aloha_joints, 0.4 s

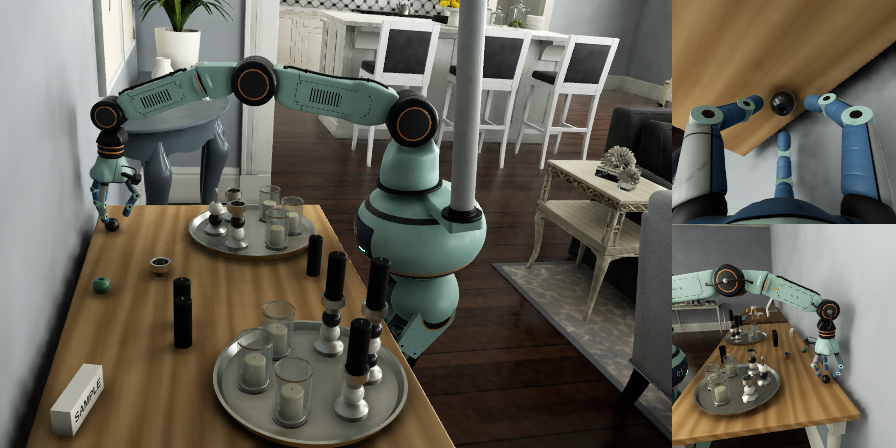R joints 10 68 38 1 63 -26, 682 -125 50, 5 -1 -100, 96 27 5, 54, tips 0 -35 146, 30 17 147, -30 17 146. Torso joints 280. Base. Camera 488 1328 650, -24 -89 -39, -97 22 9
[0.174, 1.182, 0.670, 0.022, 1.104, -0.450, 0.38, 0.000, -0.035, 0.146, 0.030, 0.017, 0.147, -0.030, 0.017, 0.146, 0.280, 0.000, 0.000, 0.000]

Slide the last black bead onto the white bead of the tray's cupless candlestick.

[0.173, 1.225, 0.656, 0.021, 1.073, -0.449, 0.22, 0.000, -0.023, 0.146, 0.019, 0.011, 0.147, -0.020, 0.011, 0.147, 0.280, 0.000, 0.000, 0.000]
